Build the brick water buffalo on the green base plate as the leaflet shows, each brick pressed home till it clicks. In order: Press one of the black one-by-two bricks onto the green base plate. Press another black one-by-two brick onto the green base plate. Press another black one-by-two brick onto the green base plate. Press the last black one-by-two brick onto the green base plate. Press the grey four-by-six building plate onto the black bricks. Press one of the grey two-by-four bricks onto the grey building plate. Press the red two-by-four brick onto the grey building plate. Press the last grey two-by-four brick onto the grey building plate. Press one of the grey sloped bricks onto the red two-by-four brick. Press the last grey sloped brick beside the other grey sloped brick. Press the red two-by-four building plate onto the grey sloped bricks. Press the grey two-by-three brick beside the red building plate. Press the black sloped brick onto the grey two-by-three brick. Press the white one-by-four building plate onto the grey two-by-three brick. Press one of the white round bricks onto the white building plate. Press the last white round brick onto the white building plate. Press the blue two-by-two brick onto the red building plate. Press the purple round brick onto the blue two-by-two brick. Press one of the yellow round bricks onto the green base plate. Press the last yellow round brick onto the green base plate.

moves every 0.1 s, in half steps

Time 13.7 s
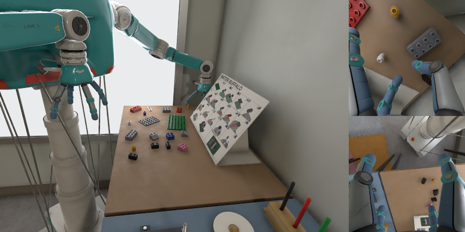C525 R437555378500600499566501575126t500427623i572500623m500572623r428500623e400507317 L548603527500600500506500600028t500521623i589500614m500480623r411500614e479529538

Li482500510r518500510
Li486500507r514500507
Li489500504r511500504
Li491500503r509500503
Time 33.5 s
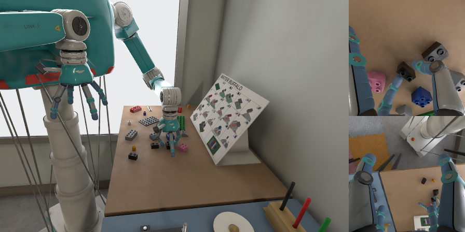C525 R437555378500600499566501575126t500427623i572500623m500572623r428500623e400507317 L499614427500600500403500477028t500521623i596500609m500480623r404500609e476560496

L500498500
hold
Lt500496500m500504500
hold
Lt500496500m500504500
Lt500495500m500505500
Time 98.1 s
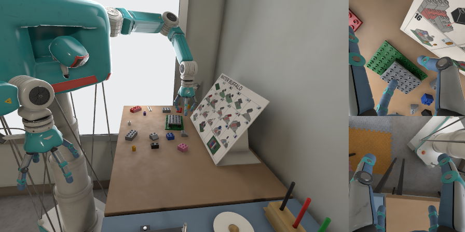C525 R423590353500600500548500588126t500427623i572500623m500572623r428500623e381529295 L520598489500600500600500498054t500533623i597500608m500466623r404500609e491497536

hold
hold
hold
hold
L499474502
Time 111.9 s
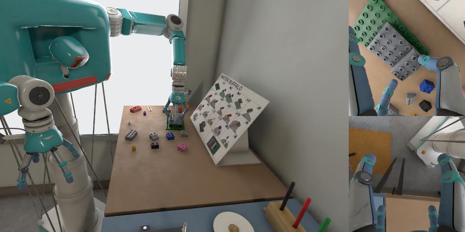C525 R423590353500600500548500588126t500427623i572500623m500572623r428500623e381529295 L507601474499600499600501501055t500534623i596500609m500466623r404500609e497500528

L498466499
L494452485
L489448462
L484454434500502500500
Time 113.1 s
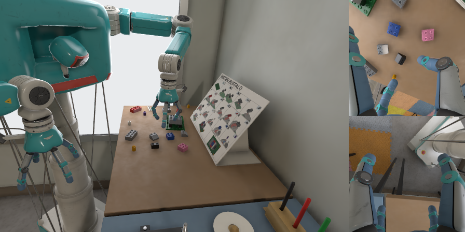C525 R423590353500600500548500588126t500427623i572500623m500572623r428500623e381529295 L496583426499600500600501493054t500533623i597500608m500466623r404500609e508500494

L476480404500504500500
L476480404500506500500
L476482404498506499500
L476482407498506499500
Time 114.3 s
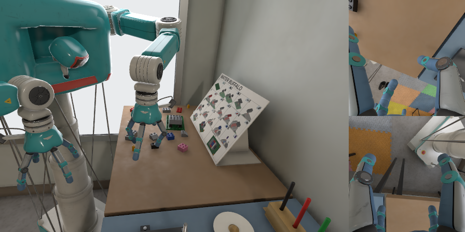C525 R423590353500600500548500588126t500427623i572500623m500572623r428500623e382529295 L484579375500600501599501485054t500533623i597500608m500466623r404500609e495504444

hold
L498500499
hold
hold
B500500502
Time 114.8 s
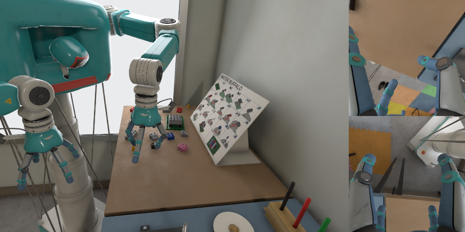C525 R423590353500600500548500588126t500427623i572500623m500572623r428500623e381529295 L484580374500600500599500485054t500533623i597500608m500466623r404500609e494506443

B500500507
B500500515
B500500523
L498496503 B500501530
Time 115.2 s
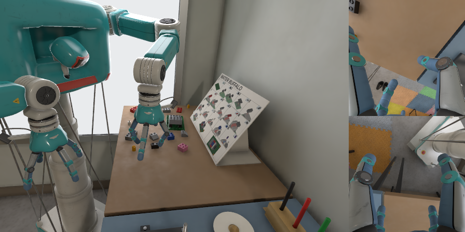C525 R426590354500600500543500590126t500427623i572500623m500572623r428500623e386529294 L486580378500600500599500490054t500533623i597500608m500466623r404500609e493506446

B500502537
B500503543
R502498501 B500505549
L502498501 B500506555
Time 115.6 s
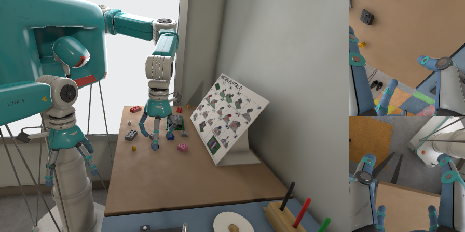C525 R435590358500600500533500594126t500427623i572500623m500572623r428500623e403529294 L491580389500600500600500501054t500533623i597500608m500466623r404500609e490506458

B500508560
B500510564
R502498501 B499512567
B498514569
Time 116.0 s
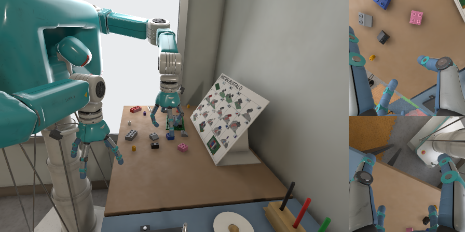C525 R450590369500600500511500599126t500427623i572500623m500572623r428500623e430529298 L498580411500600500597500524054t500533623i597500608m500466623r404500609e483506476

L497498501 B498517572
L499498502 B498519574
B497522575
B497525576
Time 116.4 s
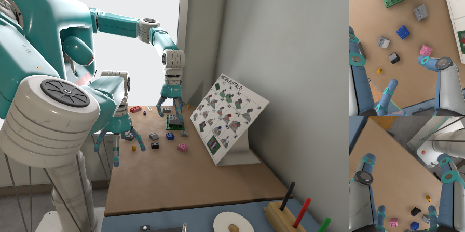C525 R464590382500600500487500599126t500427623i572500623m500572623r428500623e461529309 L500580435500600500589500546054t500533623i597500608m500466623r404500609e470506495

B497528577
R501498503 B497531575
B497534576
B498536578
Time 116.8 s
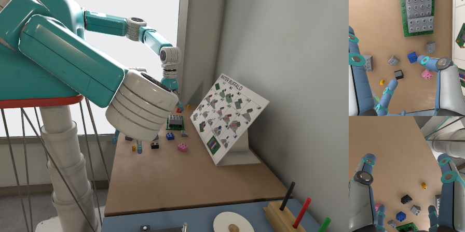C525 R473590399500600500464500593126t500427623i572500623m500572623r428500623e488529326 L496580458500600500576500565054t500533623i597500608m500466623r404500609e453506509

L499498502 B499539578
B501542576
B503544575
B505546566
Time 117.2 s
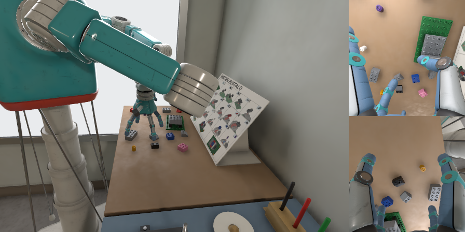C525 R478590418500600500442500581126t500427623i572500623m500572623r428500623e510529351 L485580482500600500557500582054t500533623i597500608m500466623r404500609e432506521

B507549548
R499498497 B507551535
L500496496 B506553528
B505555521
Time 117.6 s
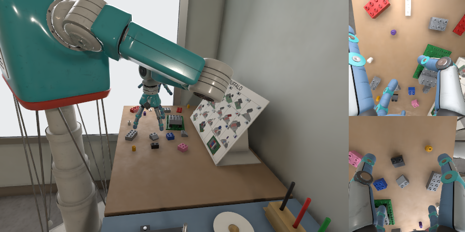C525 R481590433500600500429500570126t500427623i572500623m500572623r428500623e525529375 L477580497500600500542500591054t500533623i597500608m500466623r404500609e416505526

L500498500 B504556515
B504557510
B503558512
B503559504
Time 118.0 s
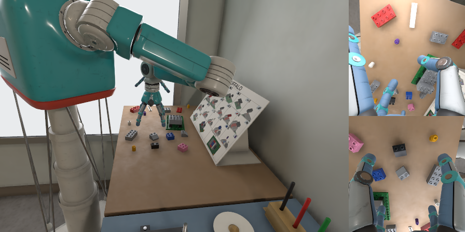C525 R481590439500600500425500566126t500427623i572500623m500572623r428500623e530529386 L474580503500600500536500593054t500533623i597500608m500466623r404500609e409505528

B502560496
hold
L498496495
hold
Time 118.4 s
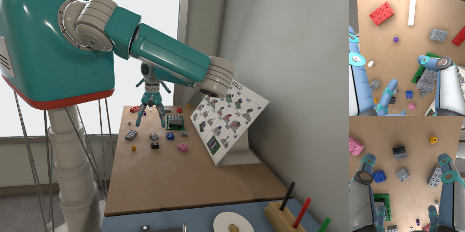C525 R481590438500600500426500567126t500427623i572500623m500572623r428500623e529529384 L475580501500600500538500593054t500533623i597500608m500466623r404500609e411505528

hold
hold
hold
hold
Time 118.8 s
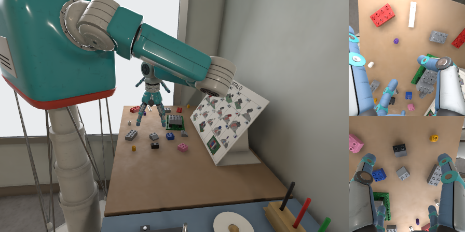C525 R482590439500600500425500566126t500427623i572500623m500572623r428500623e530529385 L474580502500600500537500593054t500533623i597500608m500466623r404500609e410506528

hold
hold
B500500500
Le507472495
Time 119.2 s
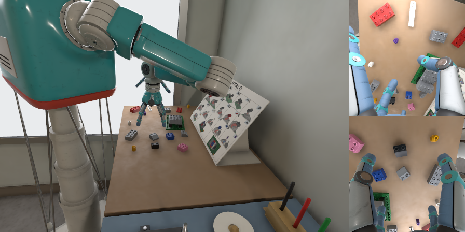C525 R482590439500600500425500566126t500427623i572500623m500572623r428500623e530529385 L474580503499600500536501593054t500533623i597500608m500466623r404500609e410506528

Le512448491
R498498495 L500494491e520442481
R500498496e499504497 Le521444475
Re499498497 Le521446471
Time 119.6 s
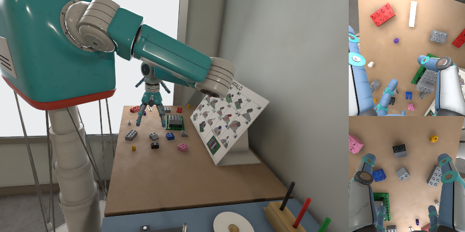C525 R482590439500600500425500566126t500427623i572500623m500572623r428500623e530530385 L475580502500600500536500593054t500533623i597500608m500466623r404500609e414494524

R498496499 Le520448468
L497498498e519456467
Le518460464
R499498502 L499498502e518460460
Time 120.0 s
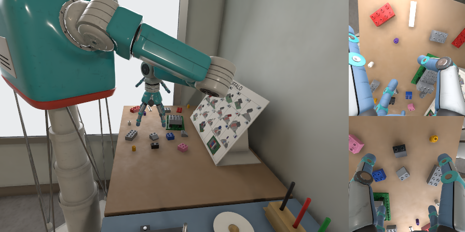C525 R482590439500600500425500566126t500427623i572500623m500572623r428500623e530529385 L475580502500600500537500593054t500533623i597500608m500466623r404500609e418483517

Le513472468
hold
hold
hold
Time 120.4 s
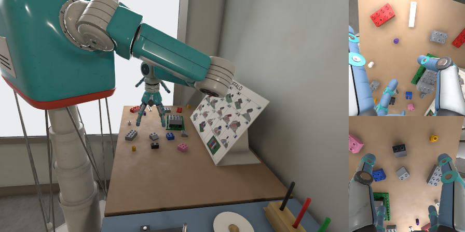C525 R482590439500600500425500566126t500427623i572500623m500572623r428500623e530529385 L475580502500600500537500593054t500533623i597500608m500466623r404500609e420480513

L488486505500502500500
L475478511500506500500
L458498522500510500500
L445528533500514500500e478498531
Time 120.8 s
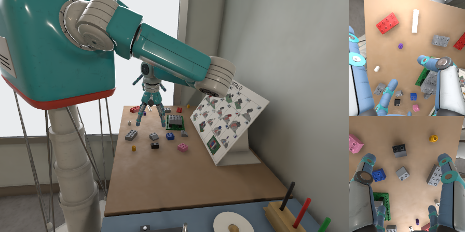C525 R481590439500600500425500566126t500427623i572500623m500572623r428500623e530529385 L468580506500600500542500591054t500533623i597500608m500466623r404500609e417477516

L435548539500516500500e480508532
L432552540500520500500
L434550536500520500500e471526543
L440546533500516500500e467532546
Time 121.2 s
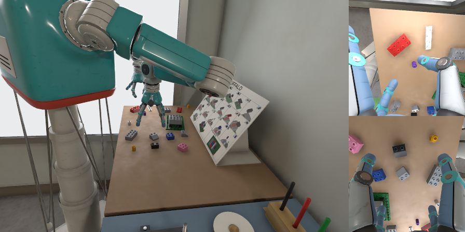C525 R481590439500600500425500566126t500427623i572500623m500572623r428500623e529529385 L454591515500600500554500584054t500533623i597500608m500466623r404500609e411480525

R500496500 L455546528500514500500e468544544
L469546519502510501500e472552537
L483540509502506501500
L494532503
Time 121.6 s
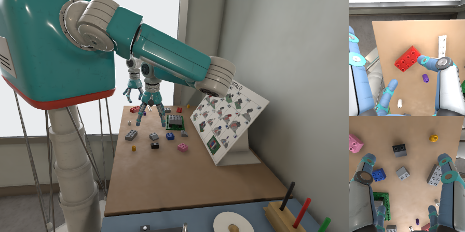C525 R482590439500600500425500566126t500427623i572500623m500572623r428500623e530529385 L448601518499600500560501580054t500533623i597500608m500466623r404500609e406489532

L498516499501502498500
hold
L498498499
hold
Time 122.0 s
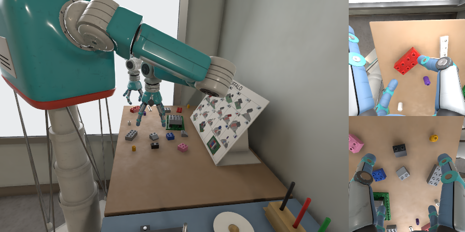C525 R482590439500600500425500566126t500427623i572500623m500572623r428500623e530529385 L448603519500600500560500580054t500533623i597500608m500466623r404500609e406491532

L499500497
L502518497
L505534496
L502532497e498544503
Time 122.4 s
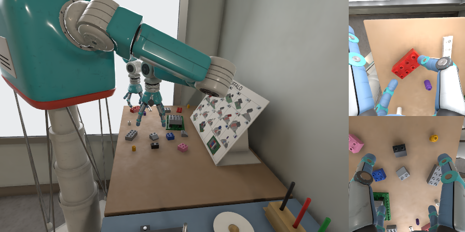C525 R482590439500600500425500566126t500427623i572500623m500572623r428500623e530529385 L449607518500600500560500580054t500533623i597500608m500466623r404500609e407495532

L501518498e491532509
L500510500500500500500e496516503
Le500510500
L498500499
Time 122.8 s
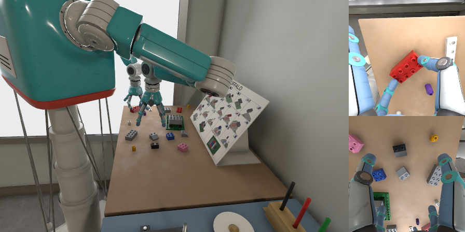C525 R482590439500600500425500566126t500427623i572500623m500572623r428500623e530529385 L449610518500600500560500580054t500533623i597500608m500466623r404500609e406500533

hold
hold
hold
Lt500496500m500504500
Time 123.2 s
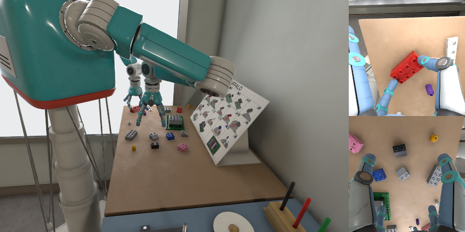C525 R482590439500600500425500566126t500427623i572500623m500572623r428500623e529529385 L449611518500600500560500580053t500533623i597500608m500467623r404500609e406500533

Lt500488500m500512500
Lt500488500m500512500
Lt500494498m500509497
Lt500482491i497500502m500528487r502500501
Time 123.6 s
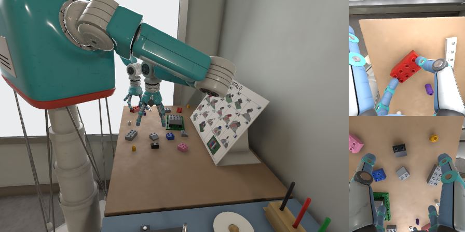C525 R482590439500600500425500566126t500427623i572500623m500572623r428500623e529529385 L449610518500600500560500580048t500530624i596500608m500468624r404500609e406500533

Lt500471482i495500504m500542473r504500504
L501496498t500467480i495500504m500545468r506500505
L505478496i495500504r506500504
L512460491i495500504r505500504
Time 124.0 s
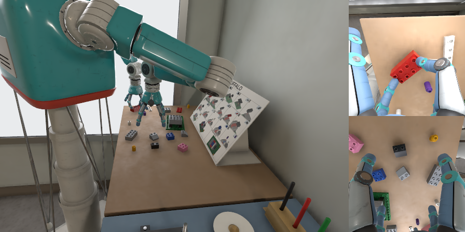C525 R482590439500600500425500566126t500427623i572500623m500572623r428500623e529529385 L450608518500600500560500580048t500530623i590500613m500468624r412500615e406499533

L535456478i495500504r505500503
L553460463500504500500i494500504r506500504e529488473
Re500502500 L538458457500516500500i494500504r504500502e525478475
L512454458500528500500i495500503r504500502e513466484
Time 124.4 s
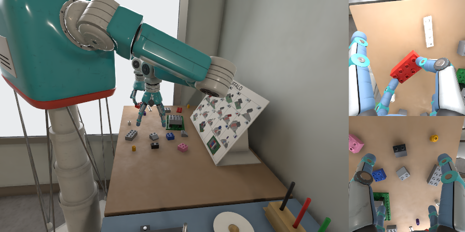C525 R482590439500600500425500566126t500427623i572500623m500572623r428500623e529529385 L457600511500600500564500577048t500530623i585500617m500468624r417500618e410494529

L511454467500534500500i495500503r503500502
L524458477500536500500r504500502
L533474482500530500500
L530488487500520500500
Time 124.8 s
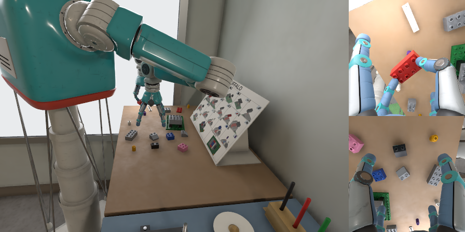C525 R482590439500600500425500566126t500427623i572500623m500572623r428500623e530529385 L462592505500600500581500558048t500530623i580500620m500468624r421500621e412491526

L517494494i498500501r502500501
hold
hold
hold
B500500495
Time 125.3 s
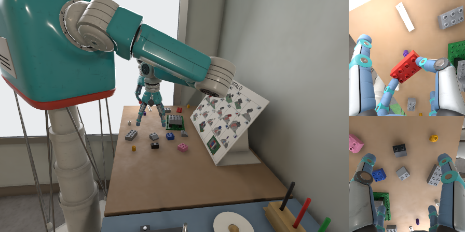C525 R482590439500600500425500566126t500427623i572500623m500572623r428500623e530529385 L465592505500600500583500555048t500530623i579500621m500468624r423500621e413492526

B500500481
R499498497 B500500463
L500496496500502500500 B500499452
R499498497 B500497452
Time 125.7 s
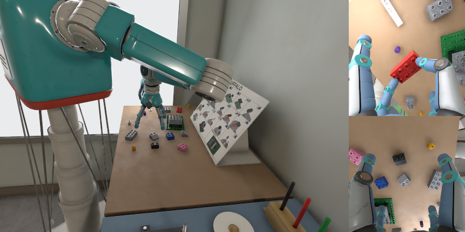C525 R482590433500600500430500571126t500427623i572500623m500572623r428500623e525529374 L470592500500600500587500549048t500530623i579500621m500468624r423500622e421492525

B500496461
B501494477
B500493489
L497498501 B498492487
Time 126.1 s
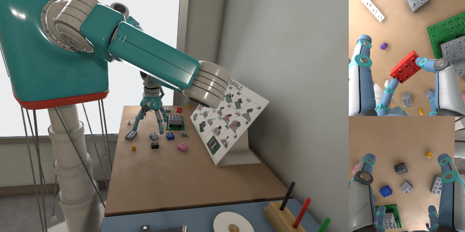C525 R482590426500600500437500578126t500427623i572500623m500572623r428500623e520529365 L477592494499600500592501540048t500530623i579500621m500468624r423500622e429492523

R497496498 B497492473
L497496496 B496492459
R501498498 B494490450
L503498499 B492489439
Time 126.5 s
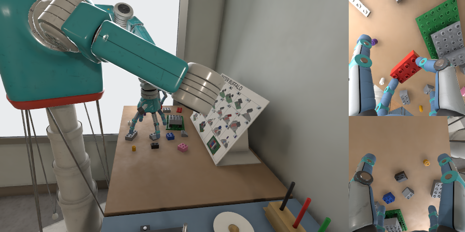C525 R481590418500600500445500584126t500427623i572500623m500572623r428500623e513529353 L482592486500600500595500531048t500530623i579500621m500468624r423500622e437492520

B491488428
R499498497 B490486422
L501498498 B489483418
B489481414
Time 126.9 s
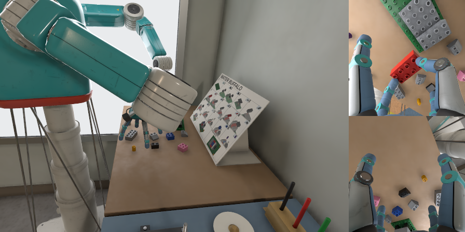C525 R476590404500600500460500592126t500427623i572500623m500572623r428500623e494529333 L488592471500600500599500514048t500530623i579500621m500468624r423500622e452492511

B489479414
B490476420
R500498500 B490473428
B491471438
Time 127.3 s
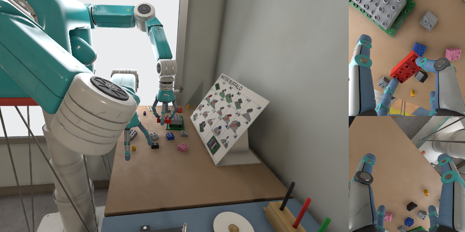C525 R467590388500600500481500598126t500427623i572500623m500572623r428500623e470529315 L494592451500600500600500492048t500530623i579500621m500468624r423500622e467492498

B492469447
B493467458
B495465472
hold
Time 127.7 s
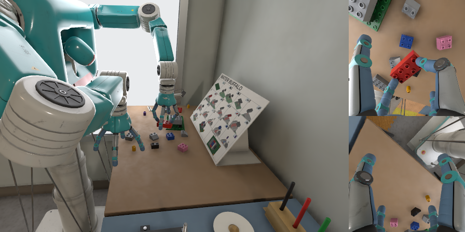C525 R461590381500600500492500600126t500427623i572500623m500572623r428500623e458529309 L495592440499600500598501481048t500530623i579500621m500468624r423500622e472492491

L496496500
R500498500
L499498502
L499498502
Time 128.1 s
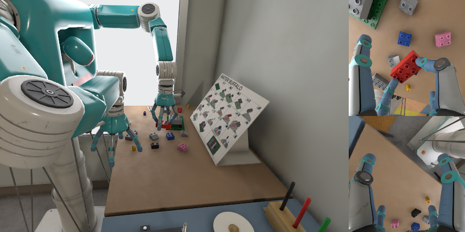C525 R460590380500600500493500600126t500427623i572500623m500572623r428500623e456529308 L494592439500600500598500480048t500530623i579500621m500468624r423500622e472492490

hold
hold
hold
hold
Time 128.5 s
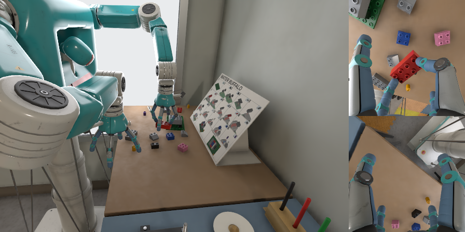C525 R459590379500600500494500600126t500427623i572500623m500572623r428500623e454529308 L494592438500600500598500479048t500530623i579500621m500468624r423500622e472492490

hold
L501480510500498500500 B500500500
L504466521500496500500
L505466540500494500500
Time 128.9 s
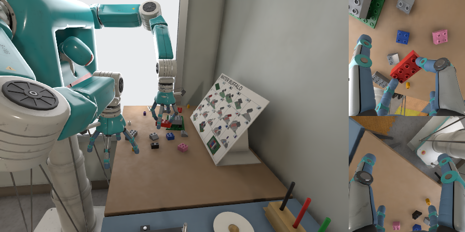C525 R458590378500600500496500600126t500427623i572500623m500572623r428500623e451529307 L494590438499600500598500478048t500530623i579500621m500468624r423500622e473489491

R502496505500498500500 L519482572500490500500e497476558
L526494590500488500500e495484566
L520496591500486500500e493490567
R493498496 L520496587500486500500e490494563
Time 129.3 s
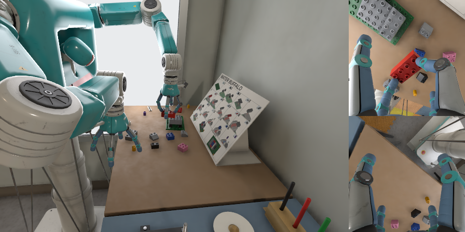C525 R459590380500600500494500600126t500427623i572500623m500572623r428500623e455529308 L499586458500600500599500489048t500530623i579500621m500468624r423500622e471486506

R496498495 L526498585500488500500
R499498497500502500500 L526502581500488500500
L523502574501490498500
L515512559501492498500
